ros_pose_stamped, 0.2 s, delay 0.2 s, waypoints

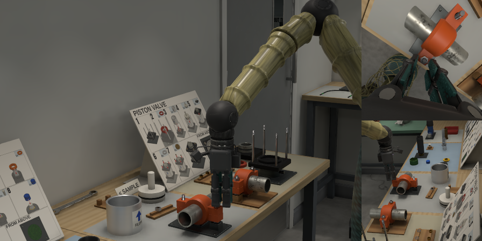R 548 -159 98, 0 1 -100, 9 -100 -1, 27. Camera 169 1319 683, 31 -92 -23, -95 -31 -2
pose: {position: {x: 0.5479, y: -0.1588, z: 0.0981}, orientation: {x: -0.999, y: -0.043, z: -0.001, w: 0.003}}
gripper: {position: 0.0272}

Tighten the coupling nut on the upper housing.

pose: {position: {x: 0.5538, y: -0.1715, z: 0.0971}, orientation: {x: -0.893, y: -0.450, z: 0.000, w: 0.004}}
